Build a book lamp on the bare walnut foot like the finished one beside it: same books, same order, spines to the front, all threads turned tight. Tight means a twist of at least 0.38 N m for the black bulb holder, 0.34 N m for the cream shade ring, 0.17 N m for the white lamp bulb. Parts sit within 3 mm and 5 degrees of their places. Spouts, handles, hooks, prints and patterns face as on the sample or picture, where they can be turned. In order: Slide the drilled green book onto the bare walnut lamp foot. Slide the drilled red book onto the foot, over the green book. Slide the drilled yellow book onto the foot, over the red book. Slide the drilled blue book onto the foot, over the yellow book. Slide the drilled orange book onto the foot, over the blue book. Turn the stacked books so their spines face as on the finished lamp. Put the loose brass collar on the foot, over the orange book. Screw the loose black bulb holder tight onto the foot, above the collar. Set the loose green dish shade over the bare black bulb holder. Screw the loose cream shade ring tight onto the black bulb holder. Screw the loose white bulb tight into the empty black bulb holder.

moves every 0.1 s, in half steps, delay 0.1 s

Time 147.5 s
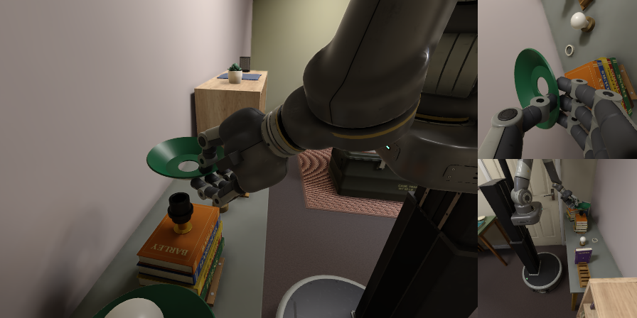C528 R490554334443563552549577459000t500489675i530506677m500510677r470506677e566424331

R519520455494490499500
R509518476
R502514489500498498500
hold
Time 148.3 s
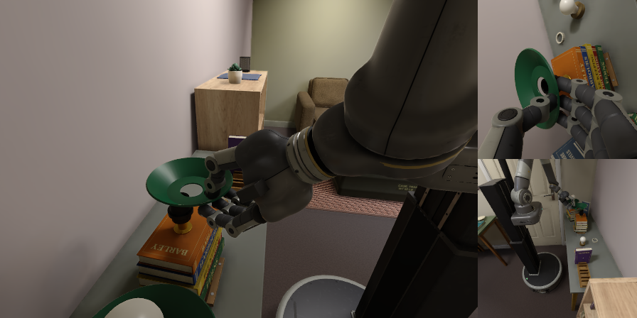C528 R494558325440565546552576460000t500489675i530506677m500510677r470506677e566426327

R488502503498500498500
R479504505497500497500
R473506506495500497500
R475510506497500497500
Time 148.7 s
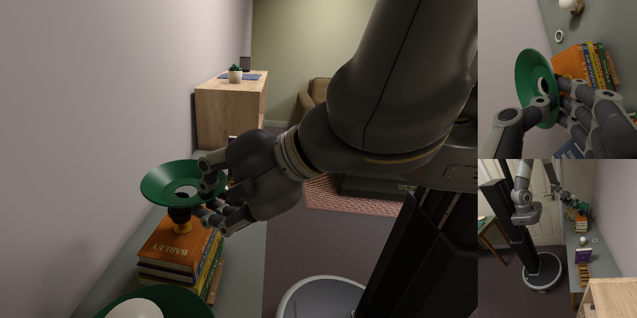C528 R490559326441567545553574459000t500489675i530506677m500510677r470506677e565426328

R482514504497498497500
R493516504
R498518502
R500518500
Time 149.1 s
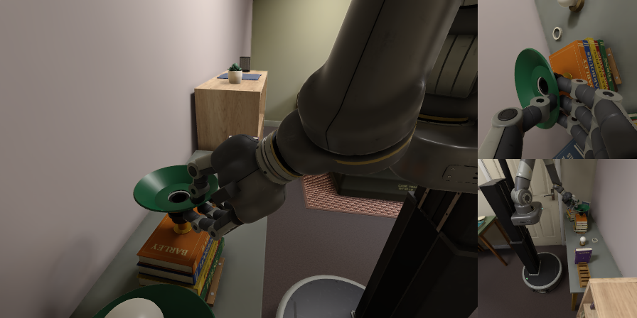C528 R487563327442569543555572458000t500489675i530506677m500510677r470506677e562427328

R500520498
R500520500
R500518500
R500514500
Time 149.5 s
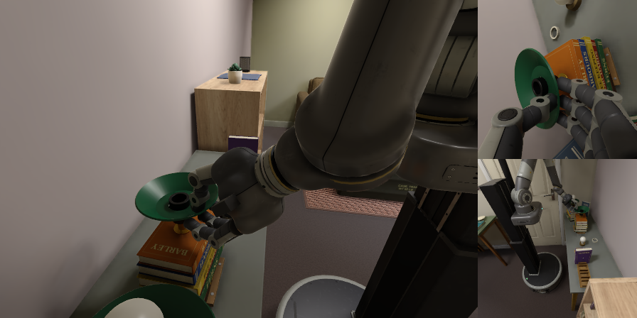C528 R487567327442569543555572458000t500489675i530506677m500510677r470506677e559430325

R502508500
R502504500
hold
hold
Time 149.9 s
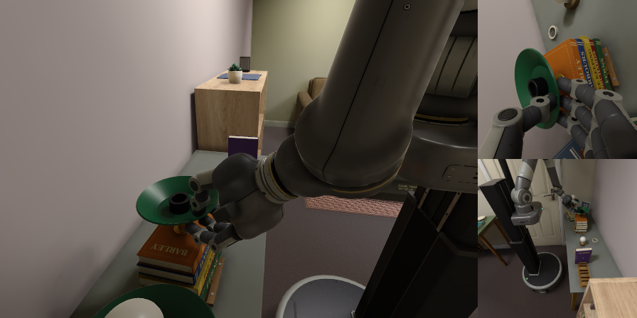C528 R487569326442569543555572458000t500489675i530506677m500510677r470506677e558432324

hold
Rt500508496i500498499m500494498r500498499
Rt500501500i500499500m500499500r500499500
Rt500498500i500502500m500501500r500502500
Rt500497500i500503500m500503500r500503500
Rt500497500i500504500m500504500r500504500
Rt500493500i500509500m500508500r500509500
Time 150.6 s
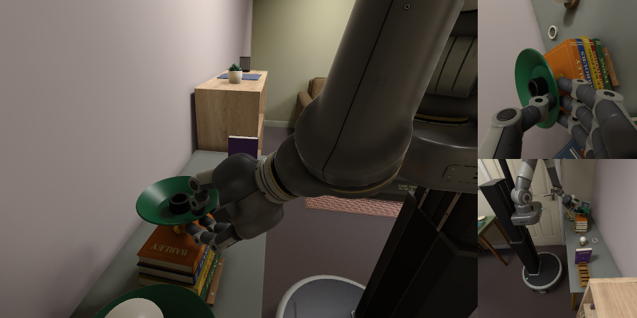C528 R487569326442569543555572458002t500487676i530508677m500512678r470508677e558432324

Ri500509501m500506500r500509501
Rt500495500
Rt500497500i500504501r500504501
hold
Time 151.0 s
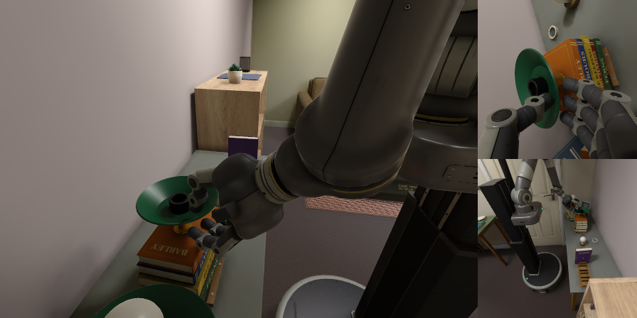C528 R487569326442569543555572458014t500481676i530517678m500518678r470517678e558432324

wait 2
R502498500
R507496494
R514488489
R520478488
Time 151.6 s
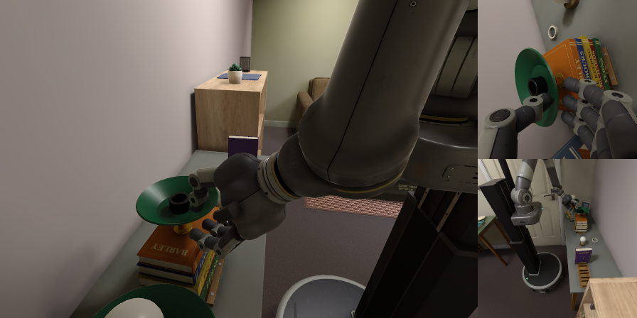C528 R488568325442569543555572458016t500479676i530518678m500519678r470518678e559431324

R523464493500504498500
R525450503497508497500
R531450522492514493500t500491500i500509500m500509500r500509500
R539462549486522491500t500483500i500517500m500517500r500517500
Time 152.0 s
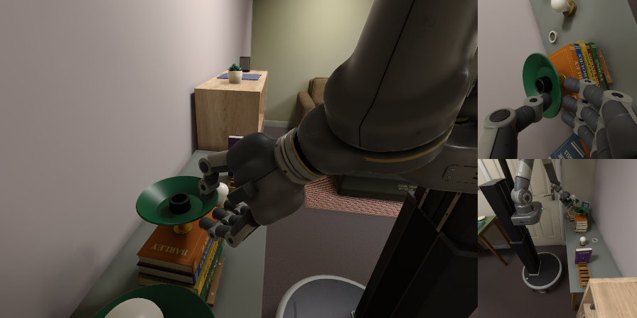C528 R494560325445571544554570454017t500479676i530519678m500519678r470519678e565426328

R543478575481532486500t500476500i500522500m500523500r500522500
R543494593478540482500t500480500i500519500m500519500r500519500
R534504599475544481500
R522506602474544483500t500494500
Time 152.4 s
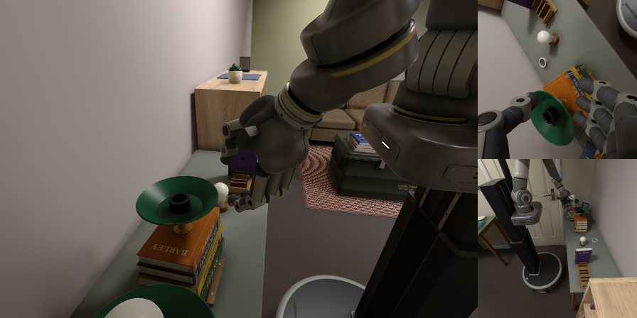C528 R504556342465583544547556432062t500457676i530541678m500542678r470541678e572418343

R505508599472542486500
R489512599470542486500
R471518594471542488500
R458526589474540491500
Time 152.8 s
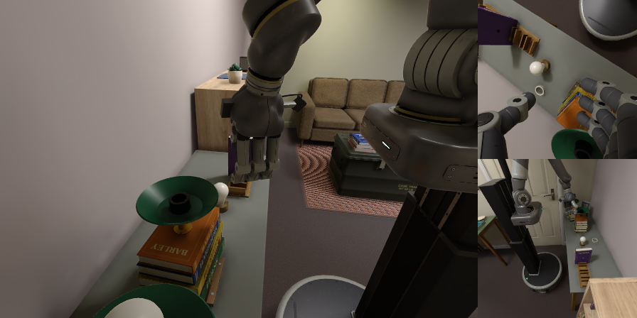C528 R504558363487594532526534410068t500453676i530544678m500545678r470544678e572415356

R444534580476538495500
R432544572477534497500
R424552564479532498500
R420560556484530499500
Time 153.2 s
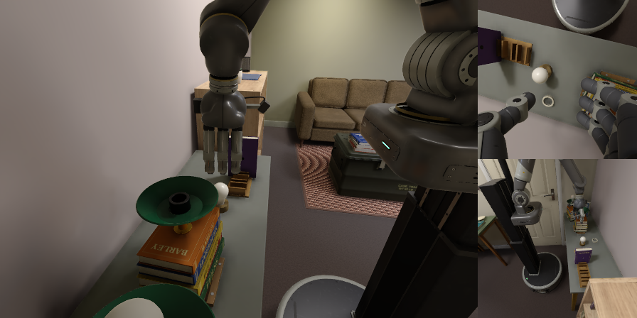C528 R491567380498599516500516401068t500453676i530544678m500545678r470544678e557421366

R420568548486526501500
R423576541488524503500
R424582535491522504500
R422588529493520504500
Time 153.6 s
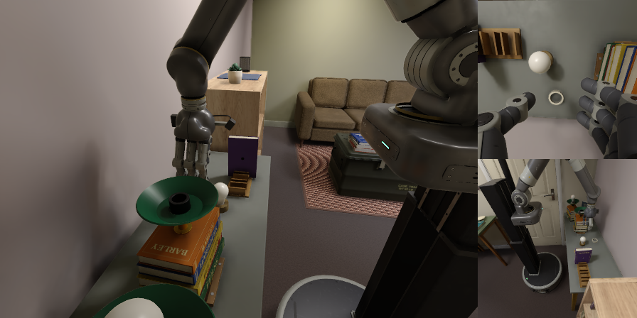C528 R473583391501600506479506402068t500453676i530544678m500545678r470544678e538436377

R427590524495518503500
R437588520495514503500
R450580515497512503500
R463568510499508504500
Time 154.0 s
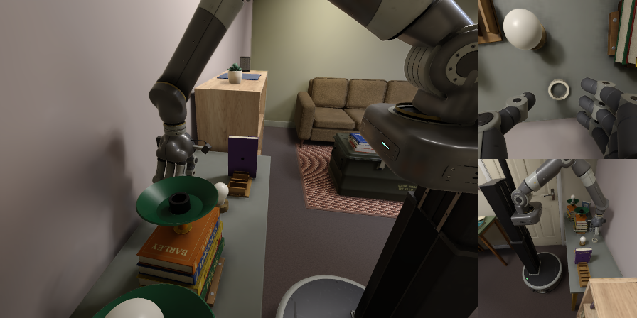C528 R458603396501600501466501406068t500453676i530544678m500545678r470544678e522456385

R479552505499504504500
R492532500
R498516498500500502500
hold
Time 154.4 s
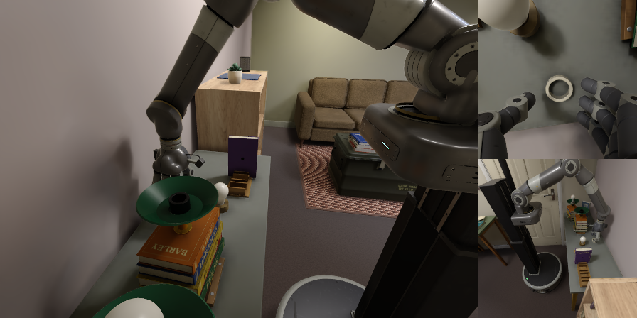C528 R454613398500600499463499407068t500453676i530544678m500545678r470544678e517468388

hold
hold
hold
R500506500
R500514500
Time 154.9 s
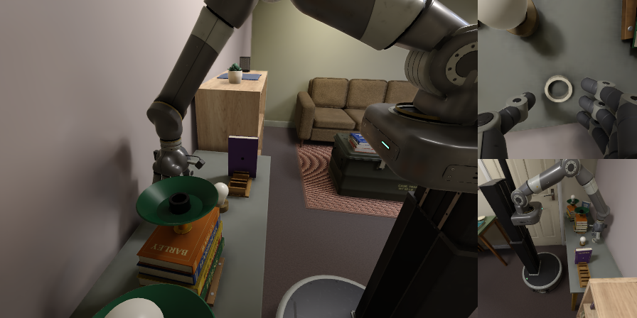C528 R454613397499600500463499407068t500453676i530544678m500545678r470544678e517468388

R502524500
R502530500502502498500t500501500
R502530500t500504500i500498500m500498500r500498500
R500526500500500500500t500502500
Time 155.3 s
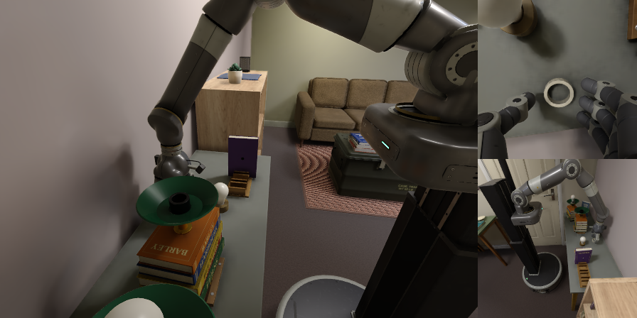C528 R454618397500600500463500407068t500453676i530544678m500545678r470544678e515472387

R500518500t500505500i500497500m500497500r500497500
R502510500t500501500i500499500m500499500r500499500
R500504500m500499500
Rt500499500
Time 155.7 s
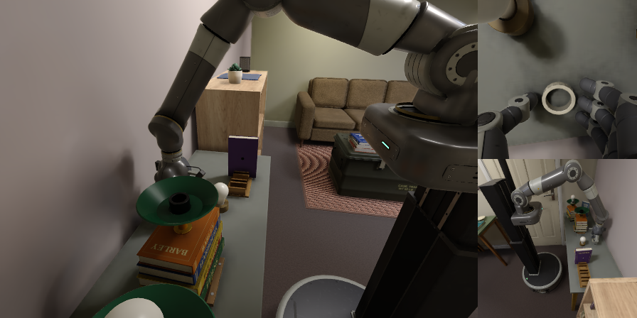C528 R454622397500600500463500407062t500457676i530542678m500543678r470542678e514475388

hold
Rt500504500i500496500m500496500r500496500
Rt500512500i500488500m500488500r500488500
Rm500488500
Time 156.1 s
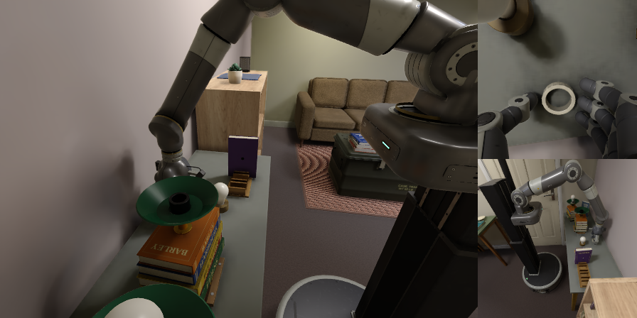C528 R454622397500600500463500407062t500457676i530542678m500542678r470542678e514475388

Rt500512500i500488500m500488500r500488500
Rt500502499i500501500m500499500r500501500
Rt500507497i500501499m500496498r500501499
Rt500512496i500499499m500493498r500499499
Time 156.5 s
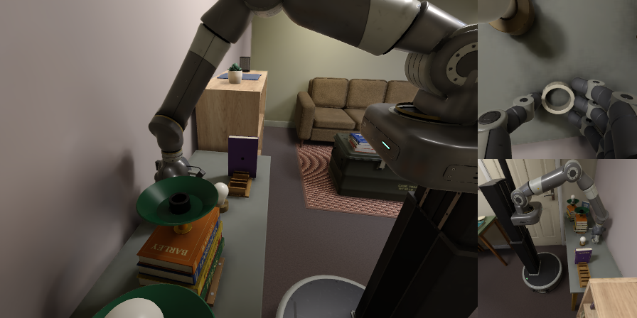C528 R454622398500600500463500407049t500463677i530530678m500536679r470530678e514475388

Rt500513497
Rt500513497i500496499m500489499r500496499
Ri500496499r500496499
Rt500512497
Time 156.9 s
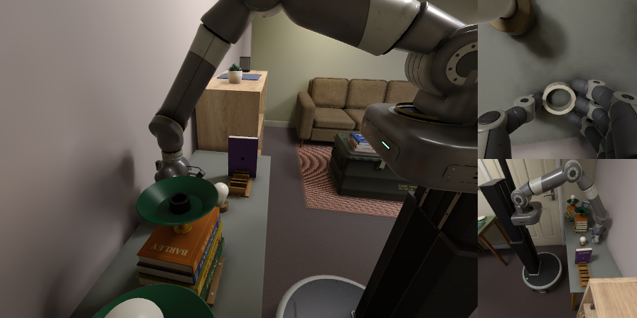C528 R454622398500600500463500407048t500466675i530529677m500537678r470529677e514475388

hold
hold
R502490498
R502472498
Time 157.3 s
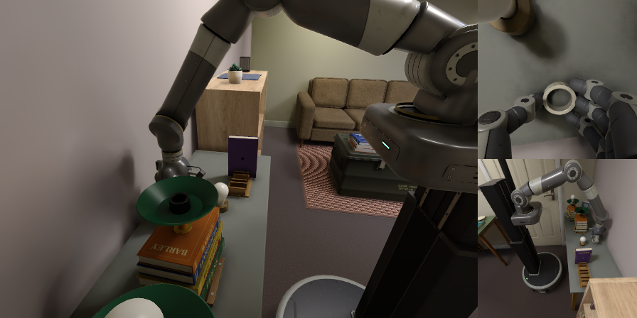C528 R454622398500600500463500407048t500467675i530527676m500538679r470526676e514475388

R500442500i500498500m500483496r500499500
R500414500
R500392500e533424485
R500382498500498498500
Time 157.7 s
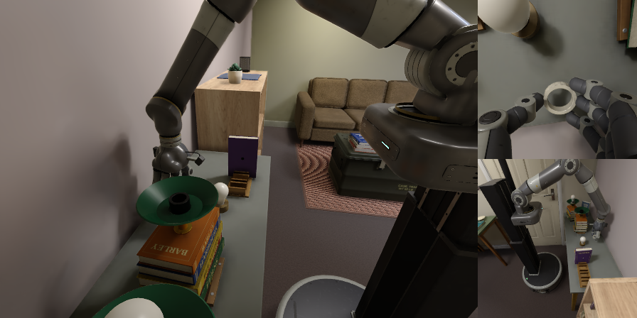C528 R454607397500600500463500407048t500467675i530526677m500539679r470526676e518466387

R502380489500492498500
R504384481500482498500
R509392465500468498500
R515400448500454498500
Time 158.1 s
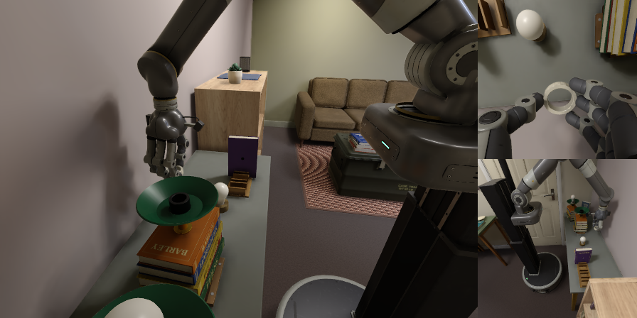C528 R455581394500600500472500404048t500467675i530526677m500539679r470526676e527449384

R519410428500442498500
R523418415500432498500
R526428411500426500500
R527438406500424500500
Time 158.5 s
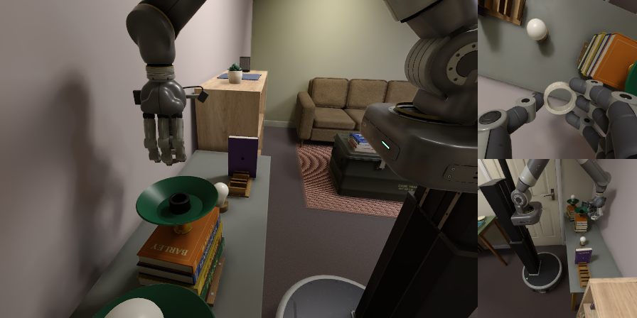C528 R459562378500600500519500402048t500467675i530526677m500539679r470525676e538436380

R528452404500424500500
R528464404502424500500
R528476404500424498500
R529488406500426498500
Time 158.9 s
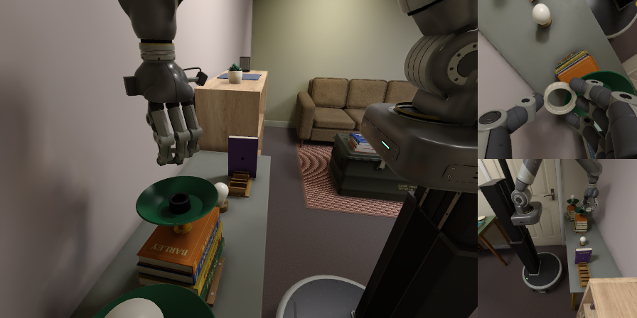C528 R466552357499600501571502429048t500467675i530526677m500539679r470525676e546428375

R527502418500434498500
R522514432500444498500
R516524450498460498500
R509528467498474498500
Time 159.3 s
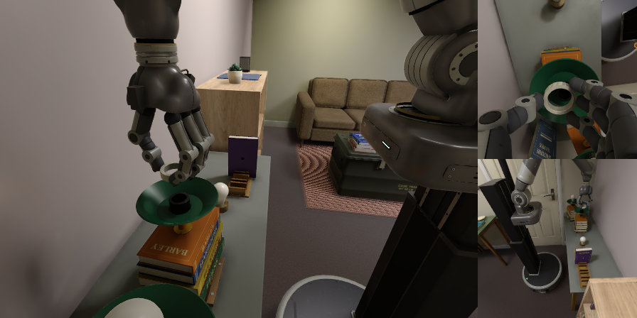C528 R471553340500600501595500470048t500467675i530526677m500539679r470525676e547428372

R505522485500486498500
R503516495
hold
hold
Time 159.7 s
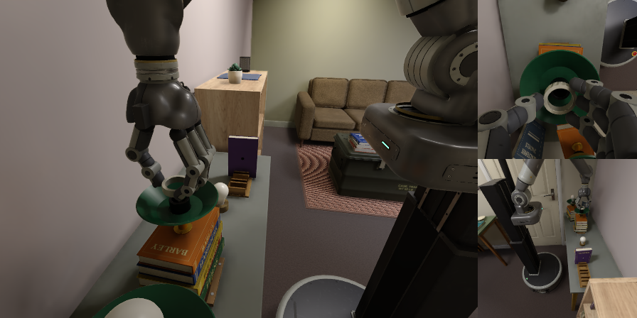C528 R472558337501600501598499479048t500467675i530526677m500539679r470525676e544430371

hold
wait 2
R500506500
R500510502498500500500
R500512502
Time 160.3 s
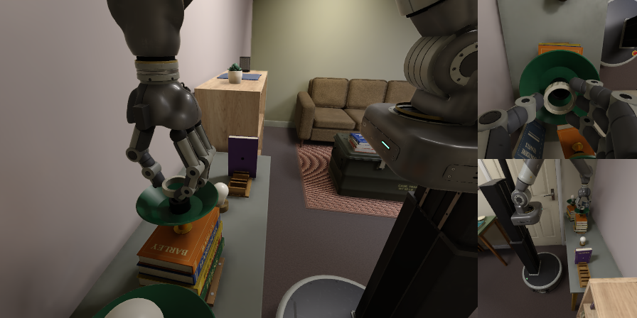C528 R472558337501600500598499478048t500467675i530526677m500539679r470525676e543430372

R500510500498500498500
R500512500
R500512502
R500510502e497502495
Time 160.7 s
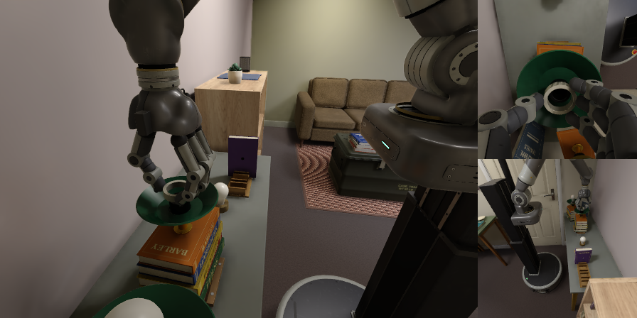C528 R472561337501600499598498478048t500467675i530526677m500539679r470525676e542432372

R500510500e497502495
R500510498e495504497
R500510500
R500512500
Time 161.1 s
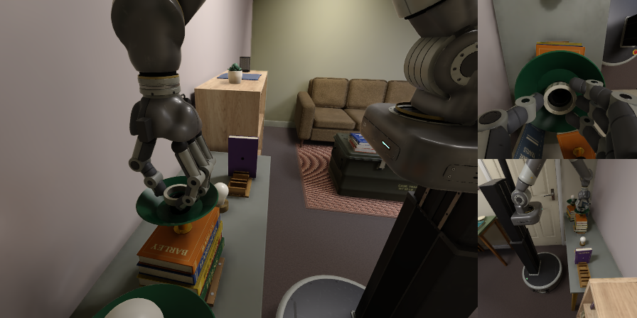C528 R472563337501600499598498478048t500467675i530526677m500538678r470525676e541432372

R500498500
hold
hold
R500500500
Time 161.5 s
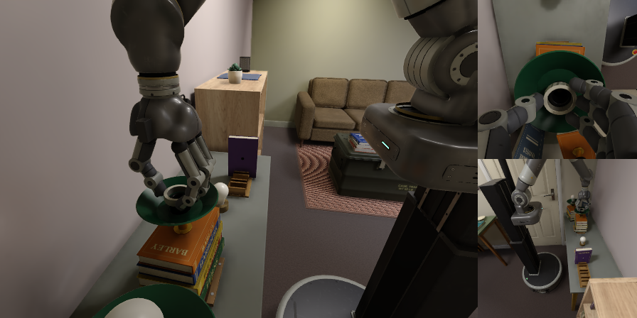C528 R472563337502600499598498478048t500467675i530526677m500539678r470525676e541432372

Rt500510498i500498499m500482496
hold
R500498500
R500494500
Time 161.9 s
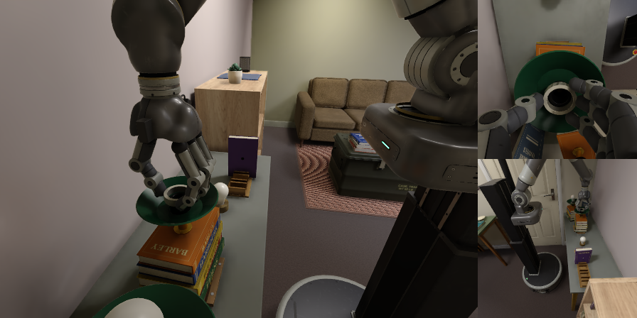C528 R472563337501600499598498478048t500467675i530526676m500538678r470525676e541432372

R500488500
R500480500
R500478500
R500482500
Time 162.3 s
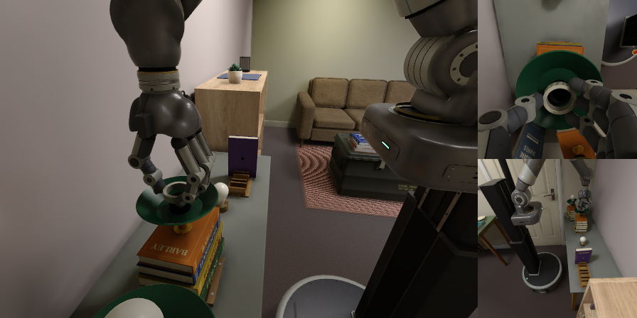C528 R472560337501600499598499478048t500467676i530525676m500538678r470525676e542431372

R500490500
hold
R500498502
hold
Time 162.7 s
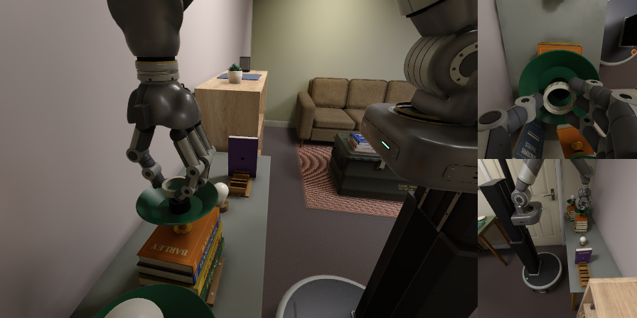C528 R472558337501600499598498478048t500467676i530525676m500538678r470525676e544430372

hold
R500502500
R500506500500500498500
R502510500
R502510500
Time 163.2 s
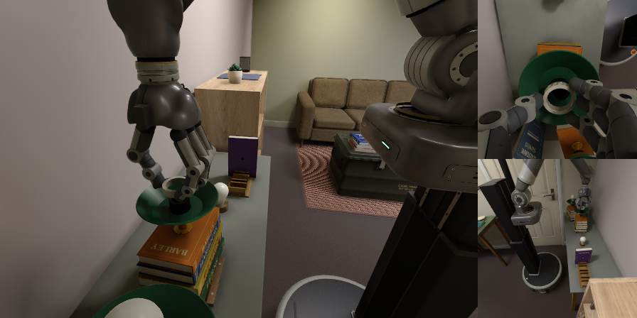C528 R472558337502600499598498478048t500467676i530525676m500538678r470525676e543431372

R502510500
R500510500498500498500
R500512500
R500512500500500500500
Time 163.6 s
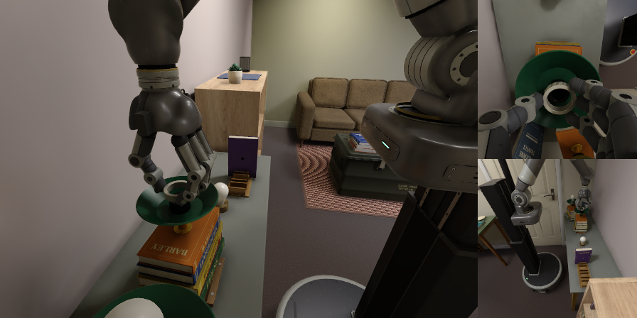C528 R473561337503600498598497478048t500467676i530525676m500538678r470525676e542432372

R502510500
R502510500
R500512500
R500512500
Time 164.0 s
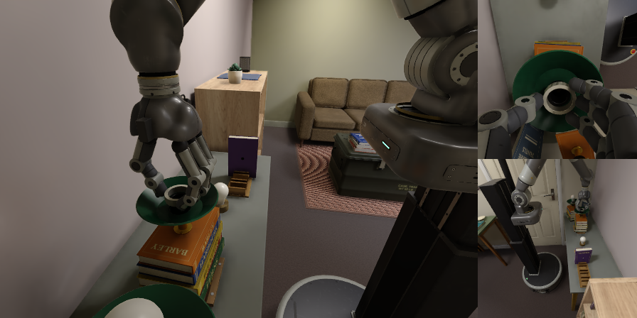C528 R473563337503600498598497478048t500467676i530525676m500538678r470525676e541433372

R500510500
R500510500
R500510500
R500510500
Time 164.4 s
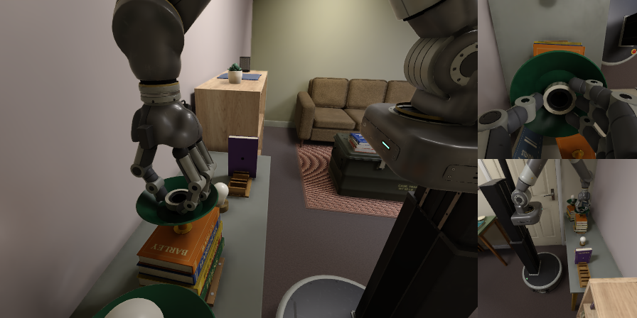C528 R473566337503600498598497478048t500467676i530525676m500538678r470525676e539434372

R500510500
R502508500
R500500500
hold
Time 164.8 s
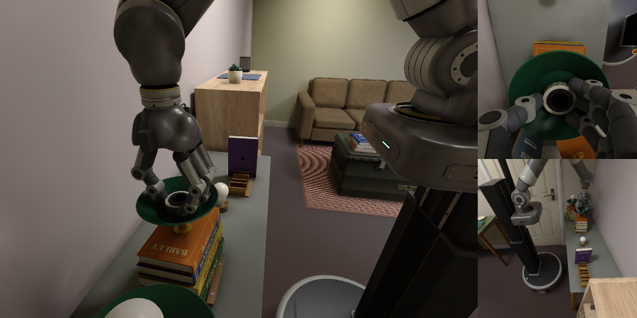C528 R473567337502600498598497478048t500467676i530525676m500538678r470525676e538434372

hold
hold
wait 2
R500500502500530500500t500514497i500498500m500481496r500498500
R501500504500564500500t500522493i500493498m500477494r500494498
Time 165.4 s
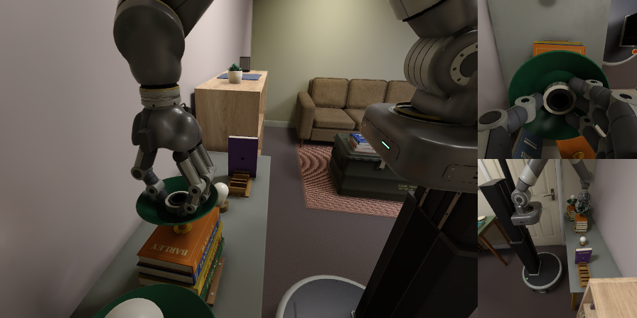C528 R473567337503600498598497478048t500467676i530525676m500538678r470525676e539434372

R503500503500586500500t500523493m500476494r500493498
R503500503500600498500t500523493i500492498m500475494
R505500503500606498500t500523493
R505500503500606500500m500474494
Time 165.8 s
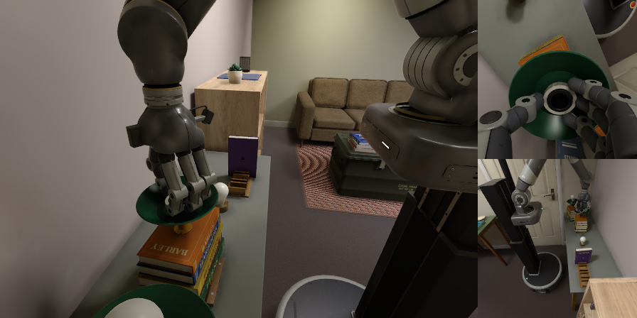C528 R473567338501600497567497426047t500468675i530524676m500538678r470520675e541432368

R507500503500606500500
R506500501500606500500
R506500501502606500500
R506500499502606500500
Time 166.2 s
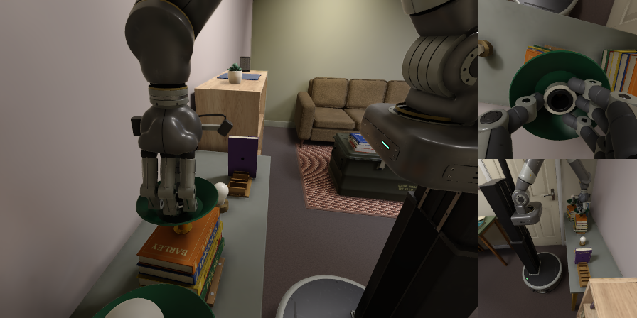C528 R473567338498600497491497400047t500468676i530524676m500538678r470520675e544430361

R506500499500606500500e513496454
R505500497500606500500
R505500497500604500500
R503500495500606500500
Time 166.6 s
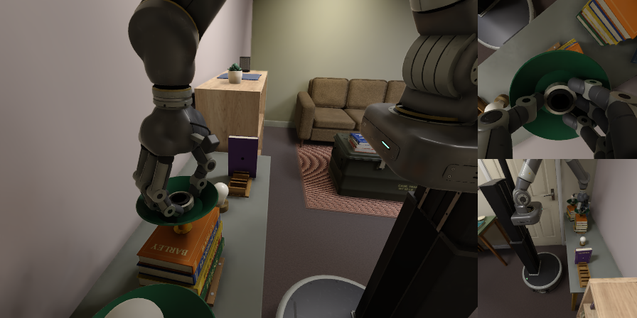C528 R474567338497600499421497439047t500468676i530524676m500538678r470520675e546429351

R503500495500608500500
R503500495502608500500
R501500496502610498500
R499500496500612500500
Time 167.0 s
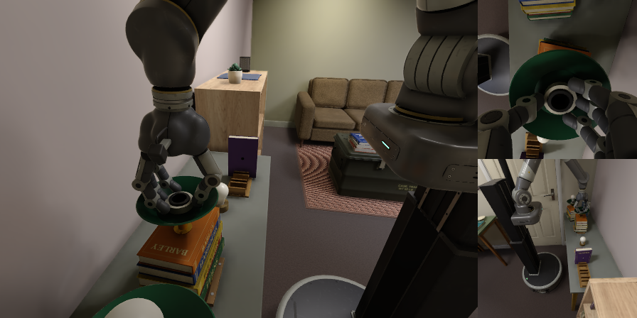C528 R475567337497600502402497517047t500468676i530524676m500538678r470520675e548430342

R499500496500610500500
R499500496500610500500
R497500497500612500500e503522450
R498500498500612500500
